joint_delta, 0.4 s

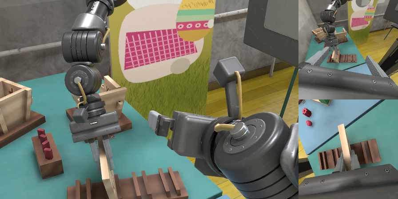R joints 85 27 -115 86 -37 14 -102, 554 -111 103, -3 50 -87, 96 -23 -16, 15. L joints 65 47 -55 104 -59 36 -142, 480 129 340, -19 -91 -38, -92 30 -25, 110. Torso joints 777. Base. Camera 719 486 617, -37 -79 -48, -90 43 0

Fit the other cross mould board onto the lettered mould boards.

R565575528582457496561485 L500500500501500499501500 B500500500
